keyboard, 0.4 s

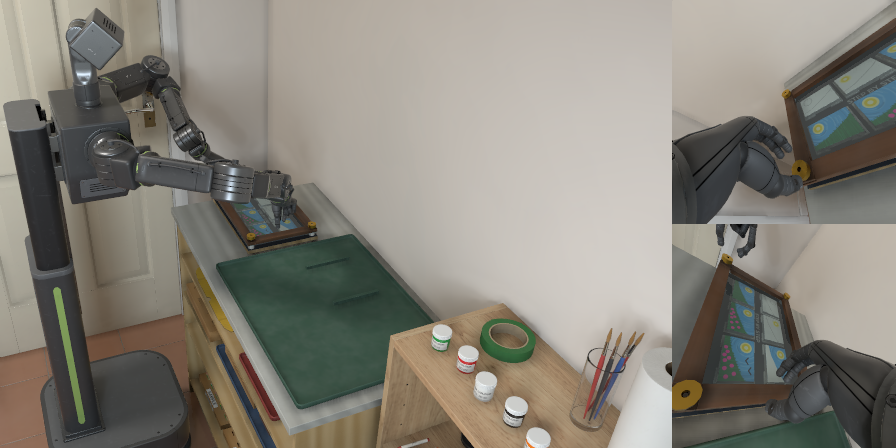R -108 1073 1753, 1 100 -2, 17 2 99, 30, tips 13 18 105, 20 61 105, 5 61 105, -8 34 55, -18 33 50. L -328 1074 1992, 0 100 0, -73 0 -68, 30, tips 13 -18 105, 20 -61 106, 5 -61 105, -8 -33 55, -18 -33 50. Base. Camera 2000, 3 52 85, 100 -6 0

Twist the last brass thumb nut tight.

R> a32 r1 s14 q38
